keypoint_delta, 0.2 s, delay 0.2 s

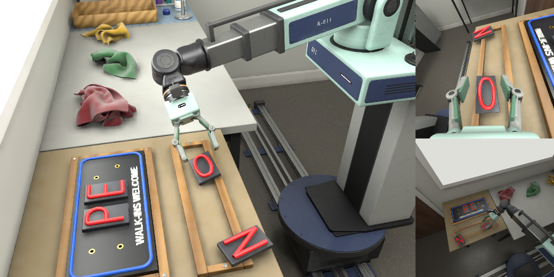R -26 527 694, 37 56 -74, -93 23 -28, 64. Camera 1398, -1 58 82, 100 1 0

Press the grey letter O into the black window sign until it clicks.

R495515498508497506510503504
